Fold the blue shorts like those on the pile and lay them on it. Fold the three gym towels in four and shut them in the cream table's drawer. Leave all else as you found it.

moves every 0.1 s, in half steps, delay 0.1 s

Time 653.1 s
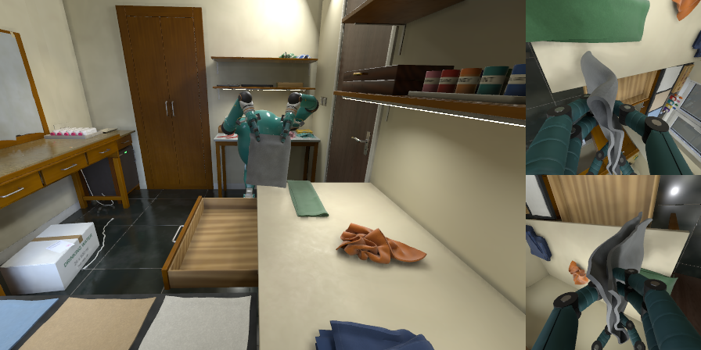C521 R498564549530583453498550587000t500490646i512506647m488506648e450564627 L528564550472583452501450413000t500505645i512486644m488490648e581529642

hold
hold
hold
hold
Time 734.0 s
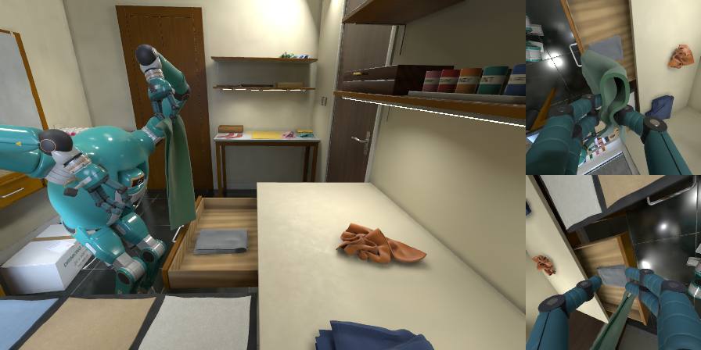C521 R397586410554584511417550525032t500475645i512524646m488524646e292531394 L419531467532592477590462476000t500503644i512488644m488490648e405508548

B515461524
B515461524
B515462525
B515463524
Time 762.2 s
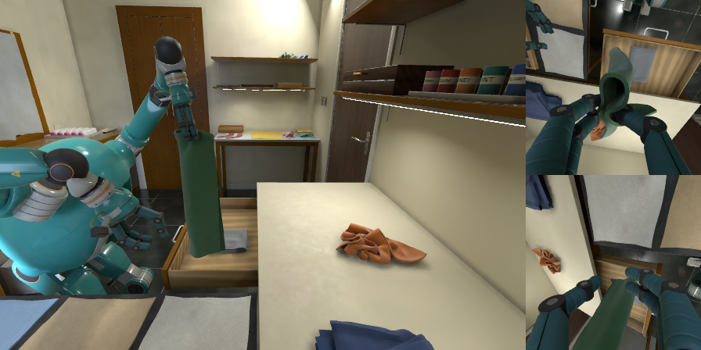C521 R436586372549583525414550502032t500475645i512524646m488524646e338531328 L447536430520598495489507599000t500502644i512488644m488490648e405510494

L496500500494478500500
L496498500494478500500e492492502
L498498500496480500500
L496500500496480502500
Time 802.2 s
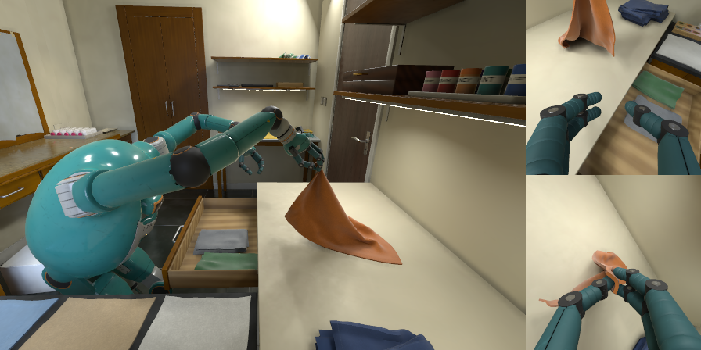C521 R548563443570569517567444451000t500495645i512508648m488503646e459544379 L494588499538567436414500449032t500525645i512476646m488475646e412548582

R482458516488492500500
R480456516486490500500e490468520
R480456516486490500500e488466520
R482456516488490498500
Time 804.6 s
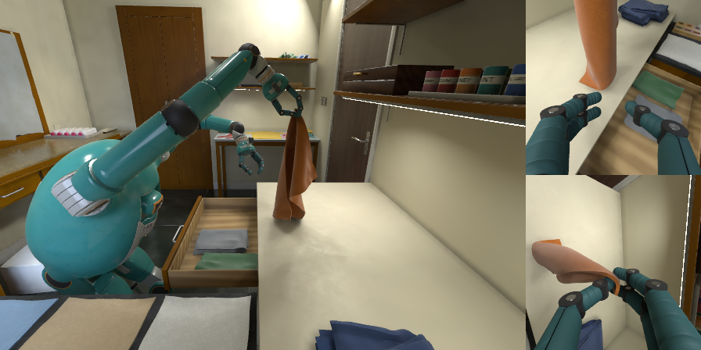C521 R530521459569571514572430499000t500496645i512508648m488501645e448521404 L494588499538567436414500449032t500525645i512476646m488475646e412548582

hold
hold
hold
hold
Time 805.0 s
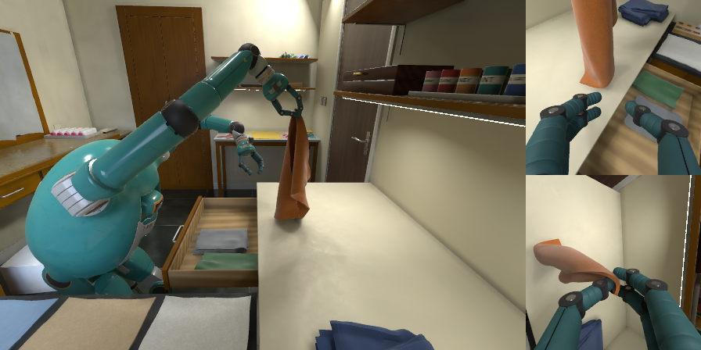C521 R530521459569571513572430499000t500496645i512508648m488501645e448521404 L494588499538567436414500449032t500525645i512476646m488475646e412548582

hold
hold
hold
hold
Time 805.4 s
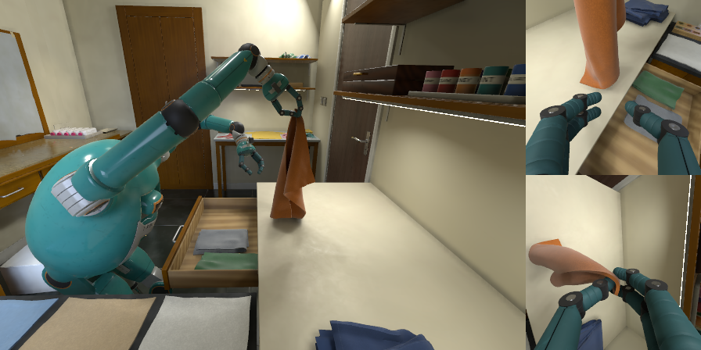C521 R530521459569571513572430499000t500496645i512508648m488501645e448521404 L494588499538567436414500449032t500525645i512476646m488475646e412548582

R500500500
hold
hold
hold
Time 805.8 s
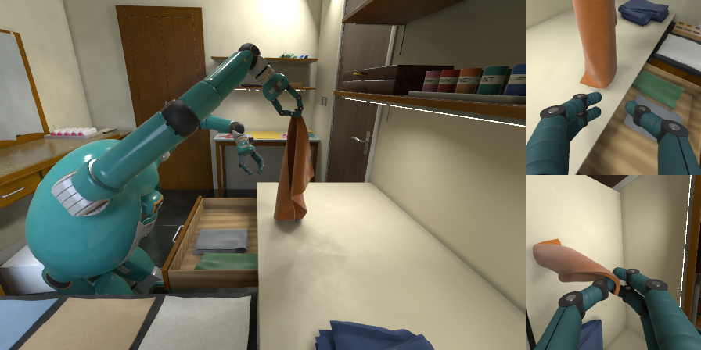C521 R530521459569571513572430499000t500496645i512508648m488501645e448521404 L494588499538567436414500449032t500525645i512476646m488475646e412548582

hold
hold
hold
hold
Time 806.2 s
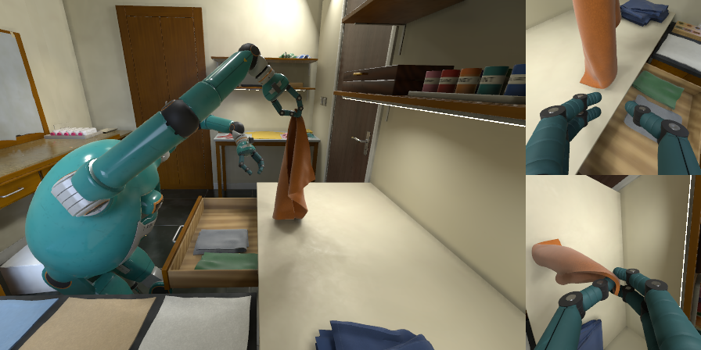C521 R530521459569571513572430499000t500496645i512508648m488501645e448521404 L494588499538567436414500449032t500525645i512476646m488475646e412548582

hold
hold
hold
hold
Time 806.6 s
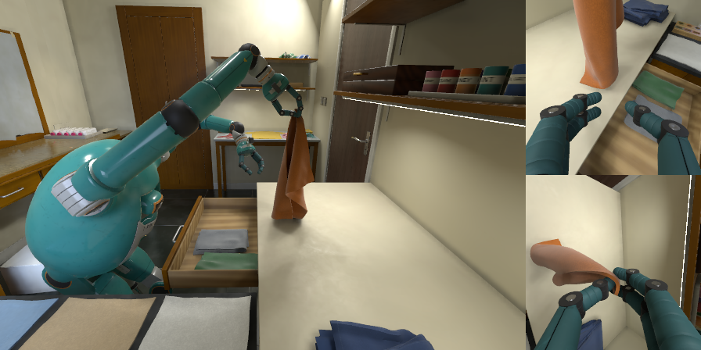C521 R530521459569571513572430499000t500496645i512508648m488501645e448521404 L494588499538567436414500449032t500525645i512476646m488475646e412548582

hold
hold
hold
hold
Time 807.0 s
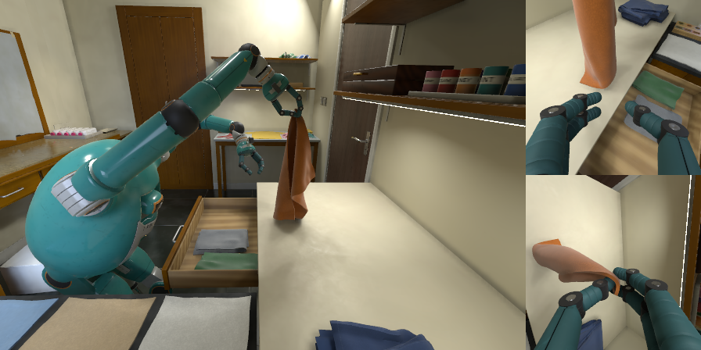C521 R530521459569571513572430499000t500496645i512508648m488501645e448521404 L494588499538567436414500449032t500525645i512476646m488475646e412548582

hold
hold
hold
hold
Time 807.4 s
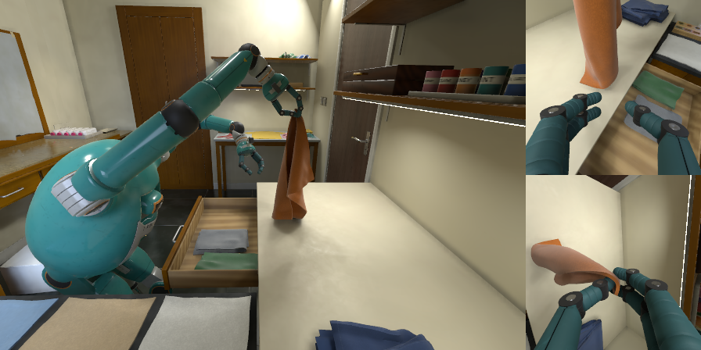C521 R530521459569571513572430499000t500496645i512508648m488501645e448521404 L494588499538567436414500449032t500525645i512476646m488475646e412548582

hold
hold
hold
hold
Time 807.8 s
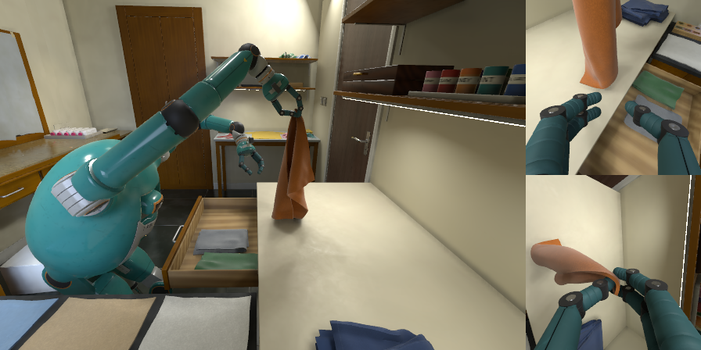C521 R530521459569571513572430499000t500496645i512508648m488501645e448521404 L494588499538567436414500449032t500525645i512476646m488475646e412548582

hold
hold
hold
hold
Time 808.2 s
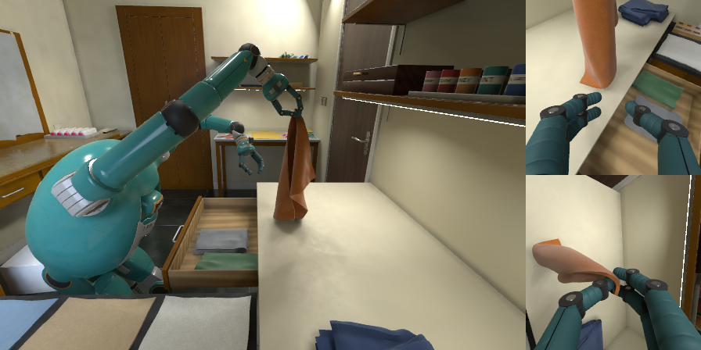C521 R530521459569571513572430499000t500496645i512508648m488501645e448521404 L494588499538567436414500449032t500525645i512476646m488475646e412548582

hold
hold
hold
hold
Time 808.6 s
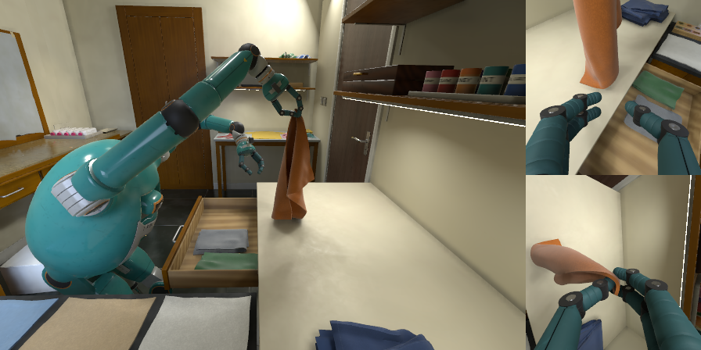C521 R530521459569571513572430499000t500496645i512508648m488501645e448521404 L494588499538567436414500449032t500525645i512476646m488475646e412548582

hold
hold
hold
hold
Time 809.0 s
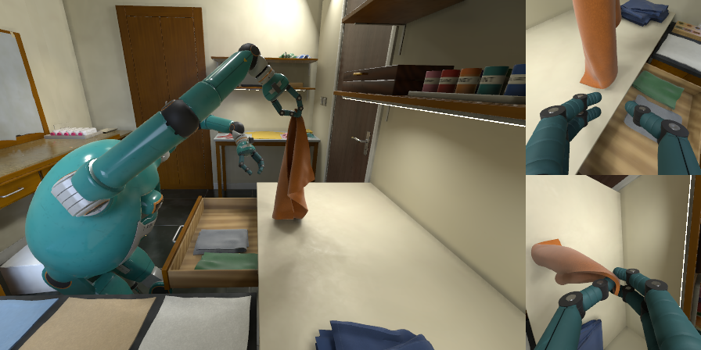C521 R530521459569571513572430499000t500496645i512508648m488501645e448521404 L494588499538567436414500449032t500525645i512476646m488475646e412548582

hold
hold
hold
hold
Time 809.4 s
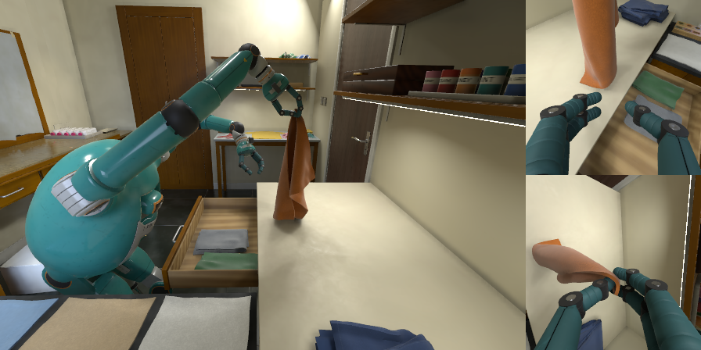C521 R530521459569571513572430499000t500496645i512508648m488501645e448521404 L494588499538567436414500449032t500525645i512476646m488475646e412548582

hold
hold
hold
hold
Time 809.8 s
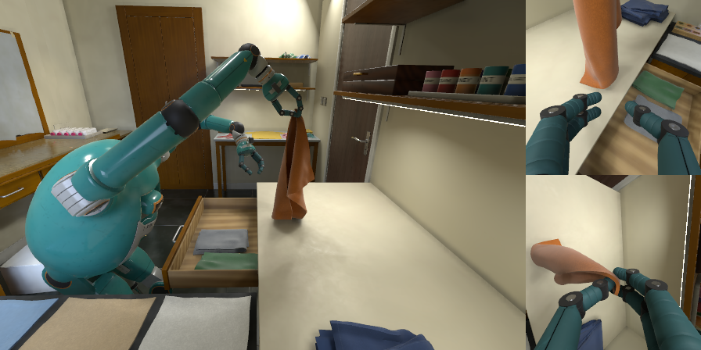C521 R530521459569571513572430499000t500496645i512508648m488501645e448521404 L494588499538567436414500449032t500525645i512476646m488475646e412548582

hold
hold
hold
hold
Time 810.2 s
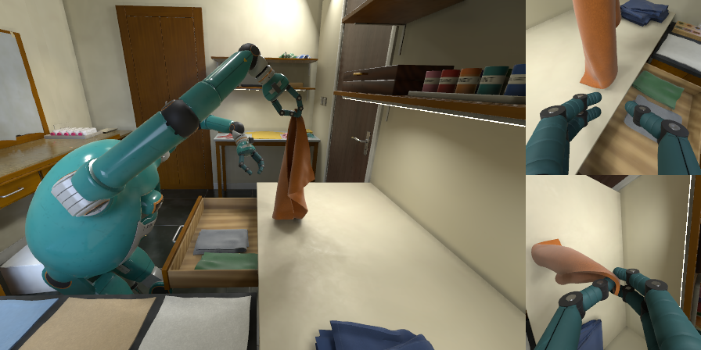C521 R530521459569571513572430499000t500496645i512508648m488501645e448521404 L494588499538567436414500449032t500525645i512476646m488475646e412548582

hold
hold
hold
hold
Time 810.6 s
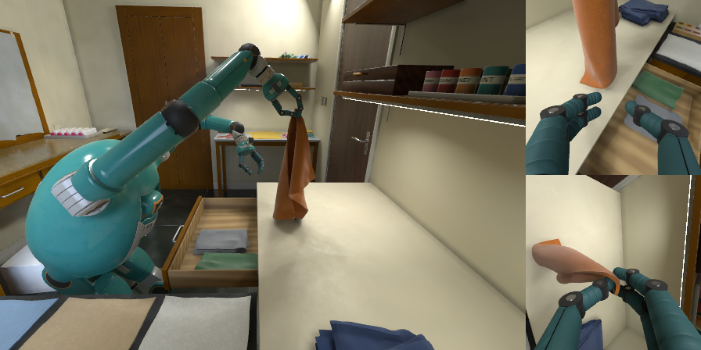C521 R530521459569571513572430499000t500496645i512508648m488501645e448521404 L494588499538567436414500449032t500525645i512476646m488475646e412548582

hold
hold
hold
hold
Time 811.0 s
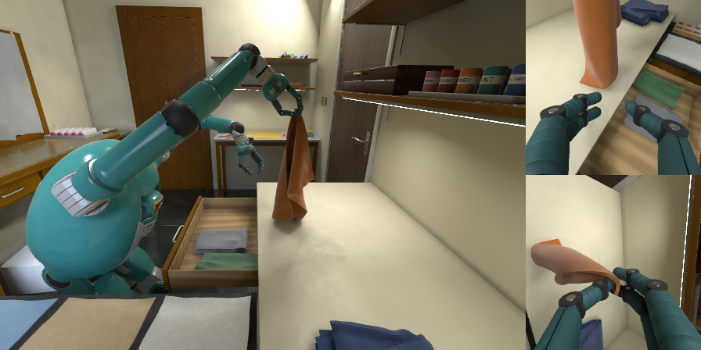C521 R530521459569571513572430499000t500496645i512508648m488501645e448521404 L494588499538567436414500449032t500525645i512476646m488475646e412548582

hold
R500502500
Re498494494 L500502500
R502502500e500488490 Le500492500
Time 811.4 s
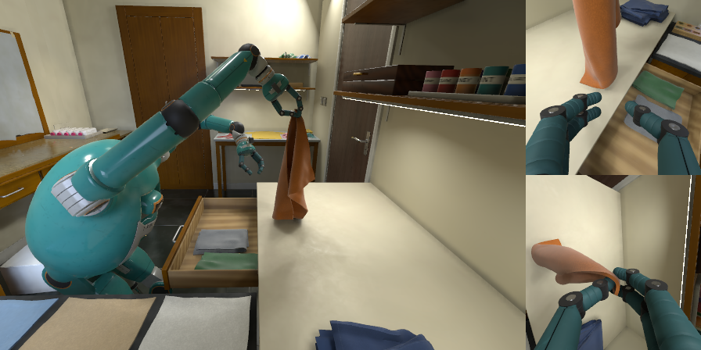C521 R530521459569571513572430499000t500496645i512508648m488501645e448521404 L494588499538567436414500449032t500525645i512476646m488475646e412548582

Re502486486 L500502500e500484500
R500504498e504486482 L500504500e502476498
Re504484482 Le502472496
R502504500e504480482 Le502470496
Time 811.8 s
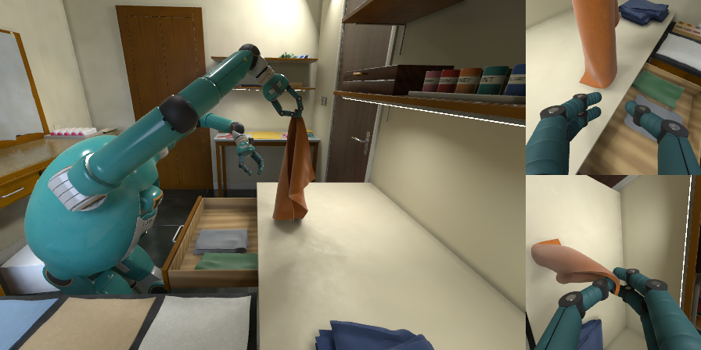C521 R530521459569571513572430499000t500496645i512508648m488501645e448518401 L494589499538567436414500449032t500525645i512476646m488475646e413545582

Re502474482 L498502500e502464496
Re498472482 Le504460494
R500506500e496474486 Le504462492
Re494474490 Le504464492
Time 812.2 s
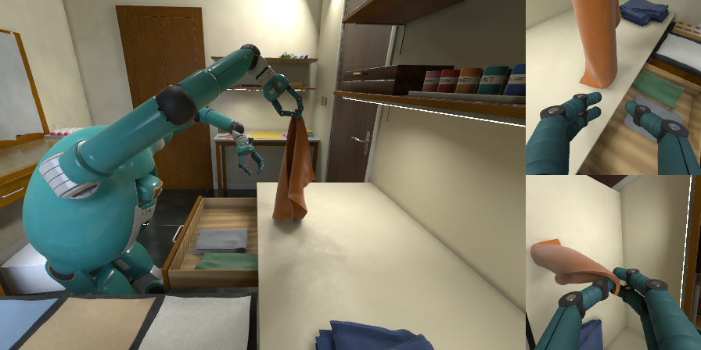C521 R530521459569571513571430499000t500496645i512508648m488501645e449512398 L494589499538567436414500449032t500525645i512476646m488475646e413537581

R500502498e492476492 Le502470492
R498496500e492476494 L500498502e502472494
Rt500527482e492484498 L498500502e500480494
R498494502e492484500 L500494500e498482494
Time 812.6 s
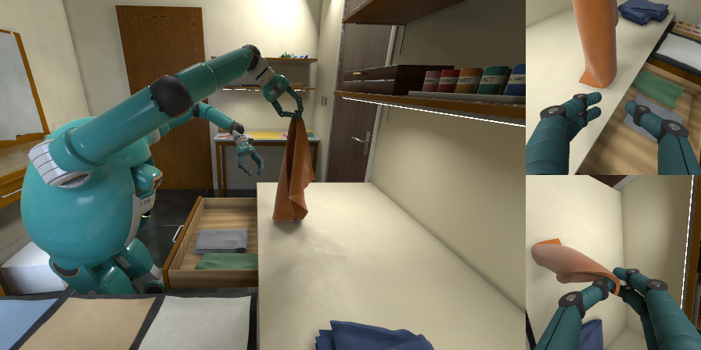C521 R530522459569571513572430499000t500496645i512508648m488501645e447507396 L494589499538567436414500449032t500525645i512476646m488475646e414530579

R500502500e496494500 L498500500e500492496
L500500500e498496500
hold
hold
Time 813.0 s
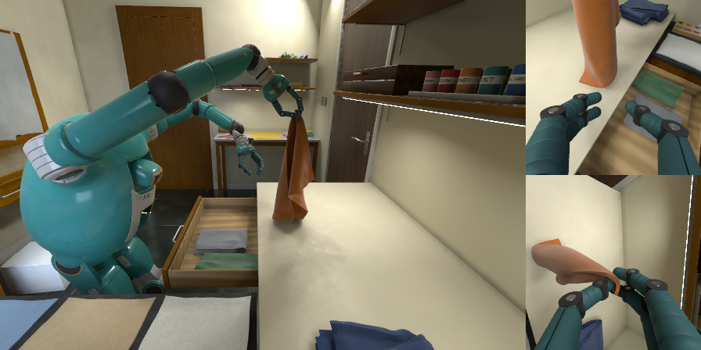C521 R530521459569571513572430499000t500496645i512508648m488501645e446505396 L494589499538567436414500449032t500525645i512476646m488475646e414528579

hold
hold
hold
hold
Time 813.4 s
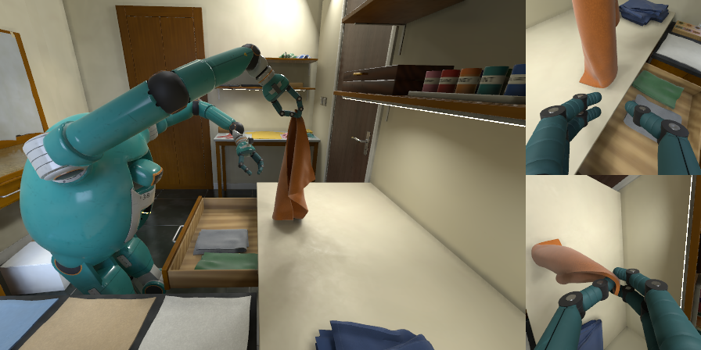C521 R530521459569571514572430499000t500496645i512508648m488501645e446505396 L494589499538567436414500448032t500525645i512476646m488475646e414528579

hold
R488492494496496504500
R480488490490490510500
R476484489488488512500
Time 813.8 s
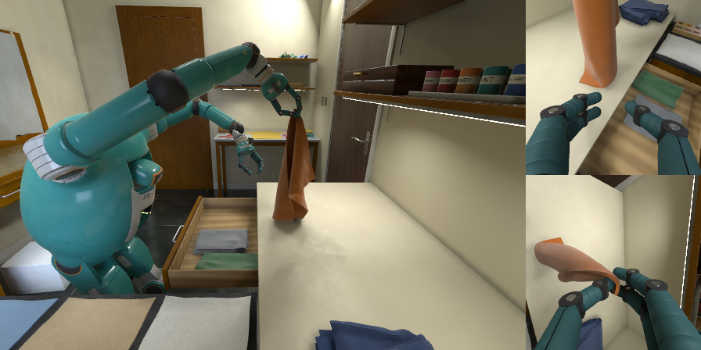C521 R529521458568572513573431501000t500496645i512508648m488501645e445504396 L494588499538567436414500448032t500525645i512476646m488475646e414528579

R476486491490488512500
R478484489490490512500
R478486487488490512500
R476486489488490512500
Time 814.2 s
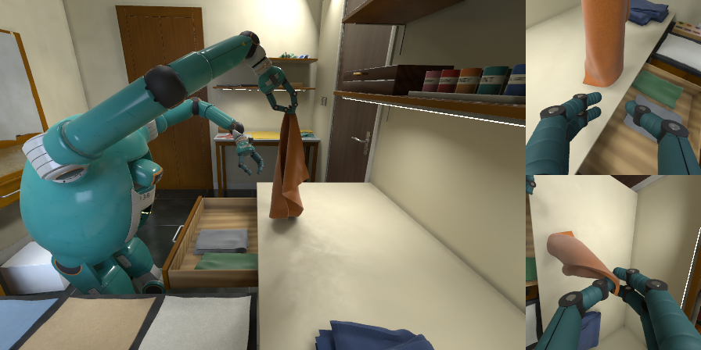C521 R524518456560579513578438513000t500496645i512508648m488501645e444502397 L494588499538567437414500448032t500525645i512476646m488475646e414528579

R478486489488490512500
R482490492490486510500
R488494494490482506500
R490494492490482504500
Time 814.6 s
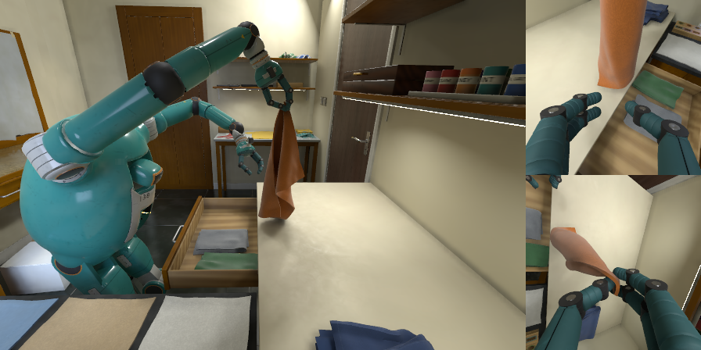C521 R519515454552585511580447527000t500496645i512507648m488501645e443500399 L494588499538567436414500448032t500525645i512476646m488475646e414528579

R490494492490482504500
R490494492488482506500
R490494494488482506500
R492494496490484504500
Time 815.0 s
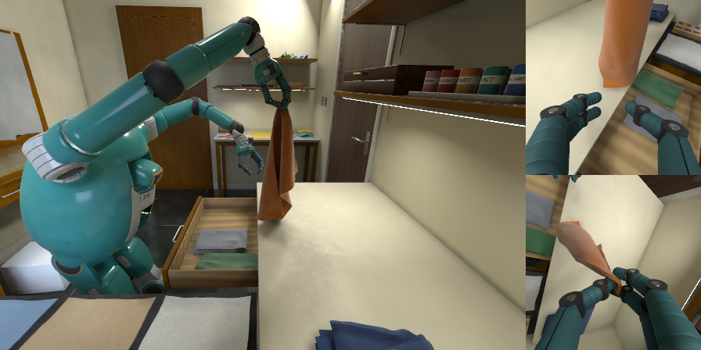C521 R517514452548587510578452541000t500497645i512507647m488499644e442499400 L494588499538567437414500449032t500525645i512476646m488475646e414528579

R492494494490484504500m500487492
R490494494490482504500
R490494494490482506500
R490494494490482506500
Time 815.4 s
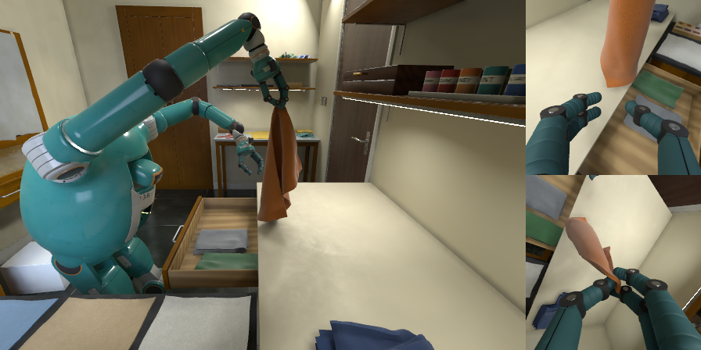C521 R515513451544589510572459556000t500497644i512507647m488497643e442499401 L494588499538567437414500448032t500525645i512476646m488475646e414528579

R490496494490482504500
R490496492490482504500
R492496492490482504500
R494496498490482504500
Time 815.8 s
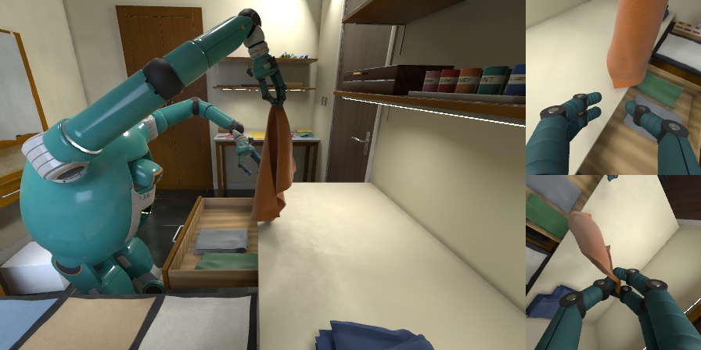C521 R513512449539592508565466568000t500497644i512507647m488497643e441498403 L494588499538567437414500448032t500525645i512476646m488475646e414528579

R496498500490482502500
R498498500492480500500
R498498500492480500500
R498500498492482500500
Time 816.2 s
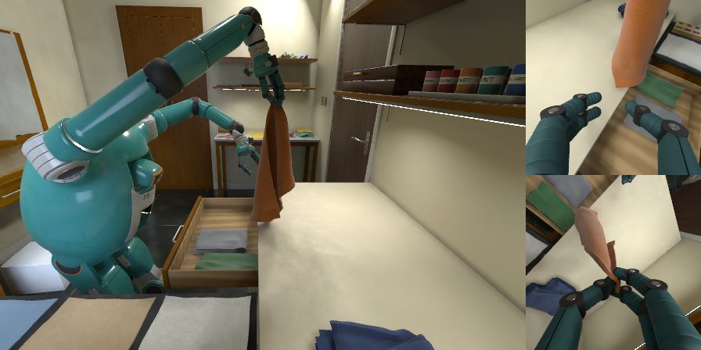C521 R512512449537592508554472579000t500497644i512507647m488497643e441498405 L494588499538567436414500448032t500525645i512476646m488475646e414528579

R498500500494482500500
R498498500494480500500
R498498500492480502500
R496498500492480502500
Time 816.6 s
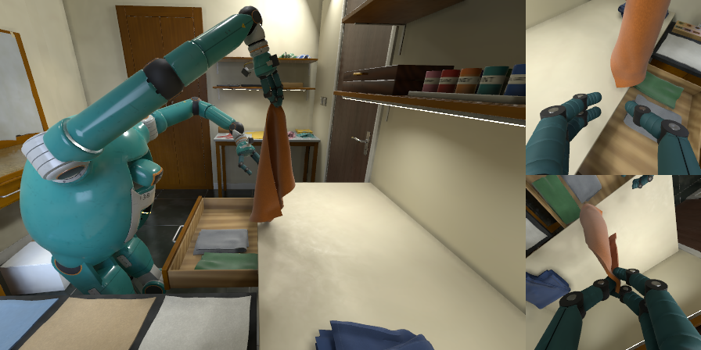C521 R512512449536593508542476587000t500497644i512507647m488497643e441498405 L494588499538567437414500448032t500525645i512476646m488475646e414528579

R496498502492482500500
R498500500492482500500
R498500500492480500500
R498498500494480500500
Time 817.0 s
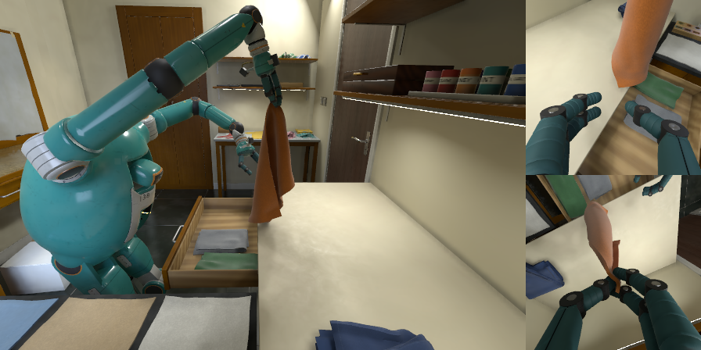C521 R511512449535594507529482594000t500498644i512507647m488497643e440498407 L494588499538567437414500448032t500525645i512476646m488475646e414528579

R498498500494480500500
R498500500492482500500
R498500500492482500500
R498498500492480502500
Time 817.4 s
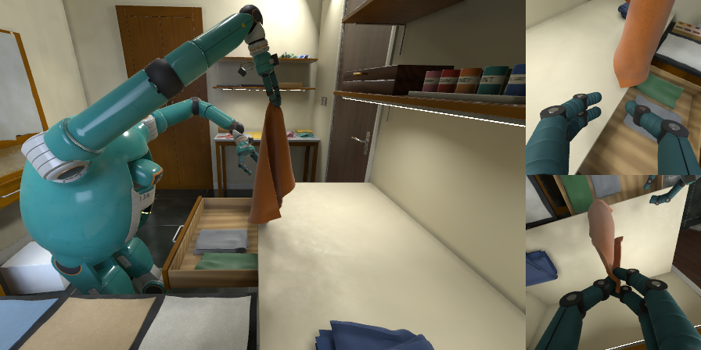C521 R511512449534594507517486598000t500498644i512507647m488497643e440498408 L494588499538567437414500448032t500525645i512476646m488475646e414528579

R498498500492480502500
R496500502492482500500
R498500500492482500500
R500500498494480500500
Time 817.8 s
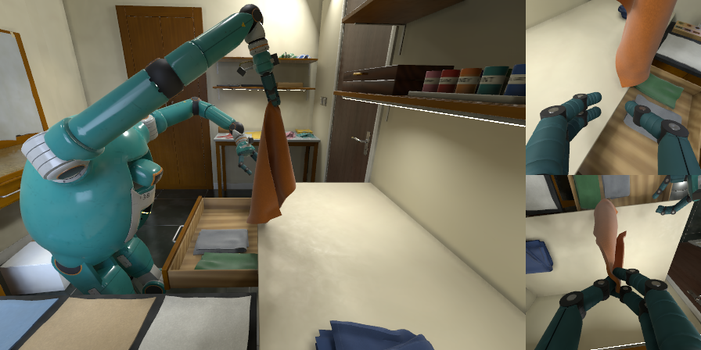C521 R510512449532594506501493600000t500498644i512507647m488497643e439497410 L494588499538567436414500448032t500525645i512476646m488475646e414528579

R500500500494480500500
R500500500494482500500
R500500500494480498500
R500500500492480498500
